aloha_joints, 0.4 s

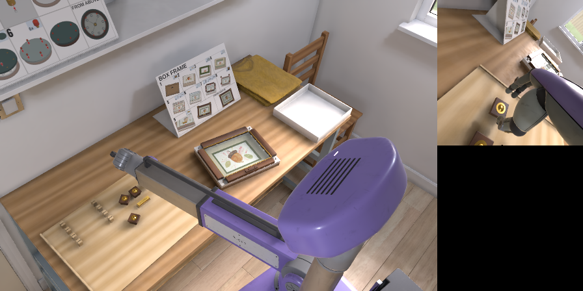R joints -15 80 257 -37 -84 98, 788 89 67, 0 0 -100, 22 -98 0, 47, tips 15 17 122, 24 79 123, 6 79 123, -9 32 78, -18 32 70. Torso joints 697. Base. Camera -173 553 1390, 52 -44 -73, -60 -80 6
[-0.269, 1.395, 0.257, -0.646, -1.462, 1.715, 0.50, 0.015, 0.017, 0.122, 0.024, 0.079, 0.123, 0.006, 0.079, 0.123, -0.009, 0.032, 0.078, -0.018, 0.032, 0.070, 0.697, 0.000, 0.000, 0.000]

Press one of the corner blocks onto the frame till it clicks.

[-0.267, 1.365, 0.248, -0.657, -1.383, 1.666, 0.51, 0.015, 0.016, 0.122, 0.024, 0.079, 0.123, 0.006, 0.079, 0.123, -0.008, 0.031, 0.077, -0.018, 0.032, 0.070, 0.697, 0.000, 0.000, 0.000]
